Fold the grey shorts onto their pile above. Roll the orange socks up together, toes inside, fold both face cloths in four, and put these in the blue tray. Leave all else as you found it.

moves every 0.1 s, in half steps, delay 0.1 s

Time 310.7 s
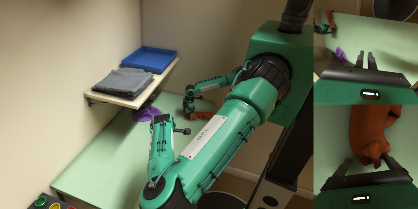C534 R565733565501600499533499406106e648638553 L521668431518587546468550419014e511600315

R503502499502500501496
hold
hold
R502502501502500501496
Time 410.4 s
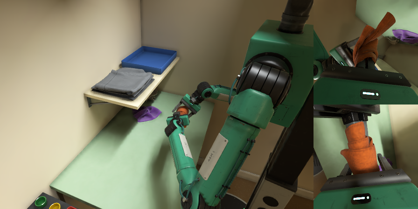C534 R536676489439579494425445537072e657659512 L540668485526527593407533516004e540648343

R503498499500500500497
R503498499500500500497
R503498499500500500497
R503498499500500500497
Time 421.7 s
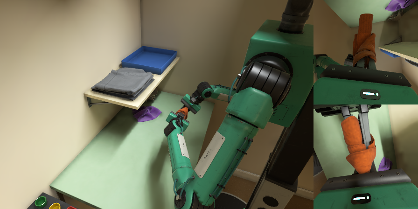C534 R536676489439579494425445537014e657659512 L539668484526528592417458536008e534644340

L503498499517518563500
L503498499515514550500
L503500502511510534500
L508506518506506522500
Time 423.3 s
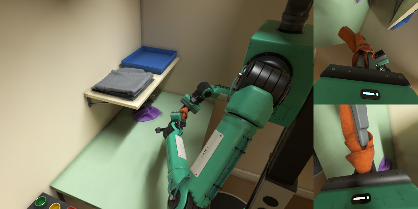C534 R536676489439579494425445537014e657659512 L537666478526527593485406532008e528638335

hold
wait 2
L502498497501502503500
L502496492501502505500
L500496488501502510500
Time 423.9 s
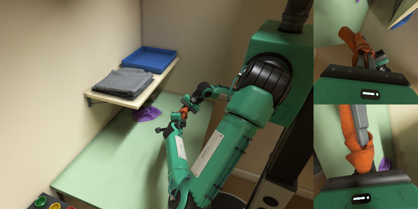C534 R536676489439579494425445537014e657659512 L537666478526527593486406531008e529638335

L499494486502502513500
L497494485505504512500
L499494486505504512500
L499494486502504513500
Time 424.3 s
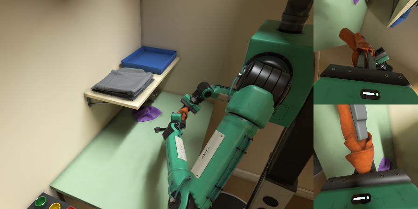C534 R536676489439579494425445537014e657659512 L537665475526527593494405530008e529636332

L498494487502504513500
L499496490504502509500
L500496493501502505500
hold
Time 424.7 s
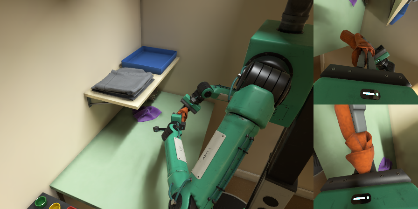C534 R536676489439579494425445537014e657659512 L536664472526527593503404528008e529635330

L503498499
hold
L503498499502500501500
hold
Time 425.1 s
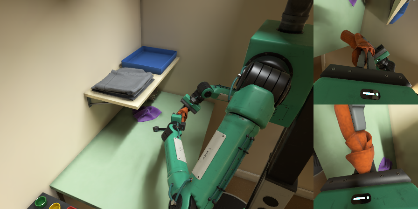C534 R536676489439579494425445537014e657659512 L536664472526528592504404528008e529634329

hold
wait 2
L503500502
hold
hold
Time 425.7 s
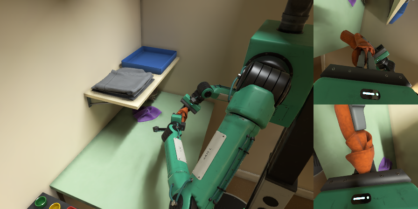C534 R536676489439579494425445537014e657659512 L536664472526527593504404527008e529635329

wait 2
L500496496
L499494490500500504500
L497494485500502507500
L498494480502502508500
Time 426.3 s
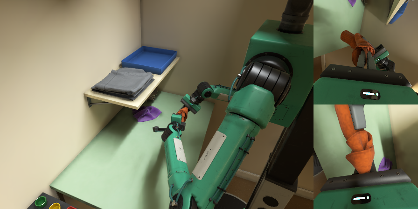C534 R536676489439579494425445537014e657659512 L535664471526528593505404527008e529634328

L497492477504502509500
L497490477504504509500
L497490477502504508500
L499492478502502508500
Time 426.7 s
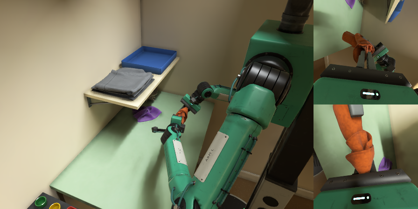C534 R536676489439579494425445537014e657659512 L534662466526527593512404525008e530632324

L498494480504502509500
L496492479502502508500
L498494483500502507500
L499494490501502505500
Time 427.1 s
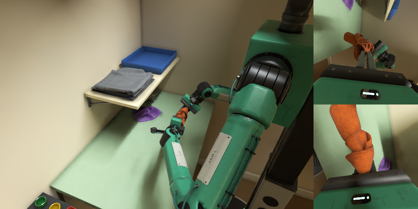C534 R536676489439579494425445537014e657659512 L533661462526527593518404523008e531629320

hold
hold
hold
hold
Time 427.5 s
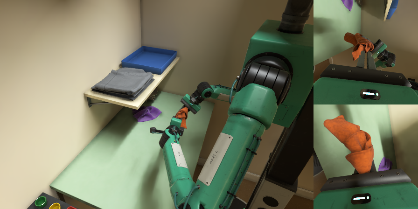C534 R536676489439579494425445537014e657659512 L532661460526527593521405522008e532628319

hold
L503498499
hold
hold
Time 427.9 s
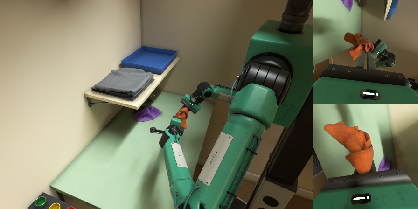C534 R536676489439579494425445537014e657659512 L532661460526527593520405522008e532628319

hold
hold
hold
hold
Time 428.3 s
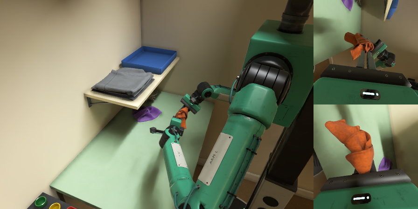C534 R536676489439579494425445537014e657659512 L532661460526527593520405522008e532628319

hold
hold
hold
hold
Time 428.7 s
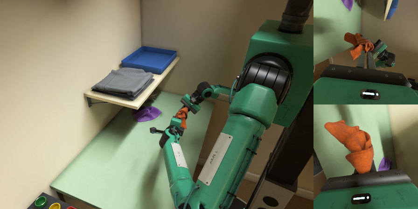C534 R536676489439579494425445537014e657659512 L532661460526527593520405522008e532628319

hold
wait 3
L504500498502502508540
L505502496504504516540
L505504491508508526540
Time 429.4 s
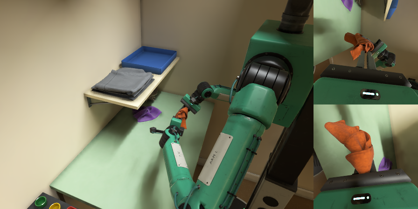C534 R536676489439579494425445537014e657659512 L532661460526527593523405522018e532628319

L505506491509510533532
L508508491510510536500
L507506492511510537500
L507506492511510537500
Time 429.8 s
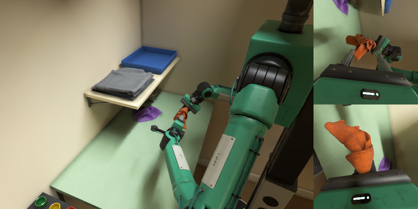C534 R536676489439579494425445537014e657659512 L533662458526527593544411514072e536629318

L507506492509510537500
L508508493509510537500
L507508495510512536500
L507510495510512536500
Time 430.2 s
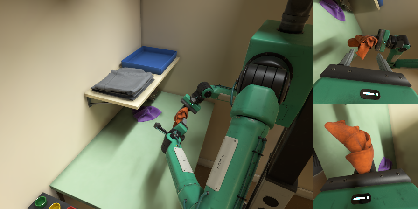C534 R536676489439579494425445537014e657659512 L534664457526528593567426504072e540631316

L507510495511510537500
L508510498511510537500
L510510499510510536500
L508508498510510536500
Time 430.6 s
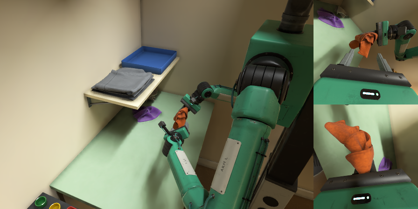C534 R536676489439579494425445537014e657659512 L535666456526527593584447492072e544633316

L511510497510512536500
L510510499510512536500
L510510499511510537500
L509512501511510537500
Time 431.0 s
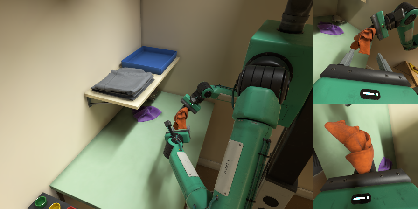C534 R536676489439579494425445537014e657659512 L537669455526528592594471482072e548635317

L509514505510510536500
L513518526507508527500
L517522547504504516500
L517518554502502508500
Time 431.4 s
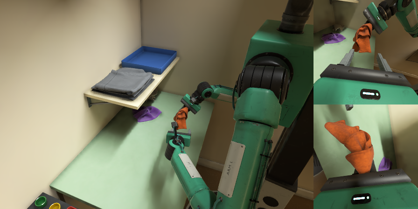C534 R536676489439579494425445537014e657659512 L538672457526527593596496474072e551639319

L513512542
L508504523
hold
L503498499
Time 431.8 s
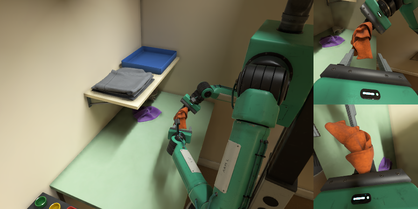C534 R536676489439579494425445537014e657659512 L541675466526527593596500473072e551644327

hold
hold
hold
hold
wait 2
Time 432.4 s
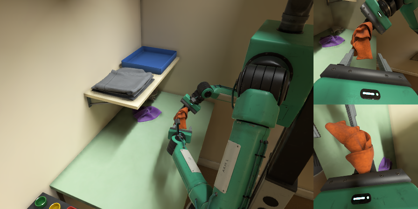C534 R536676489439579494425445537014e657659512 L541675466526527593596500473072e551644327

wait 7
L503498499500500500496
hold
hold
L502498501500500500496
hold
